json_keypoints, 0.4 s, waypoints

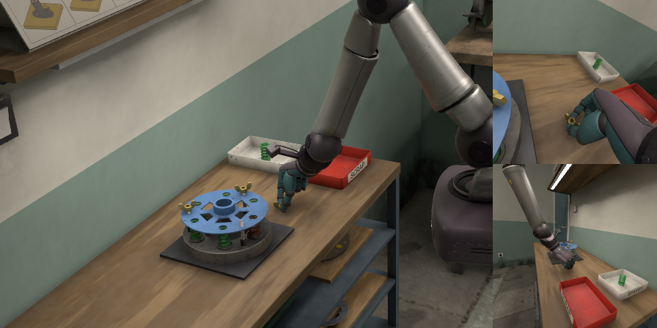R 515 -107 855, 26 14 -95, 45 -89 0, 4, tips 16 33 124, 16 59 125, 6 45 62, -10 43 56, -22 42 50. Camera 80 1542 1815, 27 -85 -44, -96 -26 -8
{"arm": {"points": [483.1, -123.8, 969.2, 509.4, -96.8, 854.6, 520.2, -118.1, 854.6], "thumb": [15.5, 33.0, 124.0], "index": [16.2, 58.6, 125.3], "middle": [6.4, 45.1, 62.3], "ring": [-9.9, 43.2, 55.5], "little": [-21.8, 41.8, 50.4]}}

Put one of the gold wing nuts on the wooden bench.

{"arm": {"points": [483.1, -123.9, 976.7, 509.0, -96.1, 862.1, 520.6, -119.0, 862.1], "thumb": [15.5, 30.7, 123.9], "index": [15.9, 60.8, 125.3], "ring": [-10.2, 42.6, 55.6], "little": [-21.3, 41.4, 50.8]}}
